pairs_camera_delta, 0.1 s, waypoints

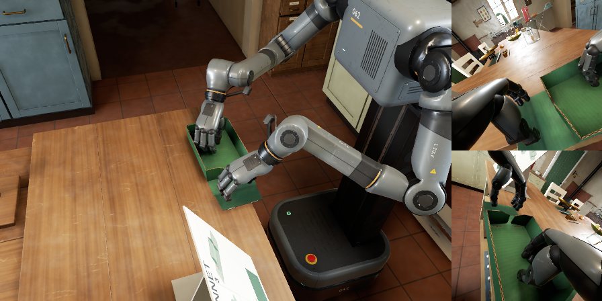R -35 -18 1136, 6 75 66, -44 61 -66, 23, tips 17 27 124, 25 67 125, 6 66 124, -14 67 121. L 31 90 999, -12 59 80, 91 -26 33, 59, tips 17 -9 124, 27 -84 125, 6 -85 124, -16 -85 121. Base. Camera 799, 3 -72 -70

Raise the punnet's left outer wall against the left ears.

R: position x=-4 y=+3 z=+2 rotation rx=+0.1 ry=+0.4 rz=-0.3 grip=+12 thumb thumb_x=+0 thumb_y=-1 thumb_z=+0 index index_x=+0 index_y=+0 index_z=-1 middle middle_x=+0 middle_y=+20 middle_z=+6 ring ring_x=+0 ring_y=+1 ring_z=+0 | L: position x=-3 y=+2 z=+1 rotation rx=+0.2 ry=+0.7 rz=-1.0 grip=+1 thumb thumb_x=+0 thumb_y=+0 thumb_z=+0 index index_x=+0 index_y=+0 index_z=+0 middle middle_x=+0 middle_y=+0 middle_z=+0 ring ring_x=+0 ring_y=+0 ring_z=+0 | base forward=+0 left=+0 turn_left=+0.0
